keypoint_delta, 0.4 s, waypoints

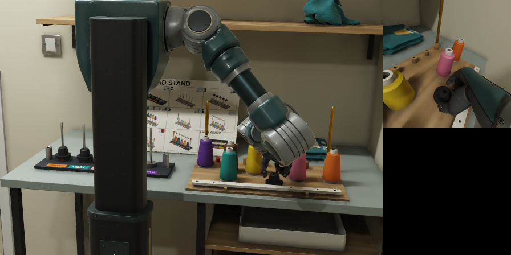R 280 558 1535, -5 93 38, 100 1 10, 32, tips 15 15 124, 15 80 126, 7 44 74, -10 40 66, -21 39 59. Base. Camera 602, 1 26 97, 100 -2 0

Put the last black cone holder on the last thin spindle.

R500508499510500501491500499t500505500i500491500m500500500r500500499l500500500 B500500500
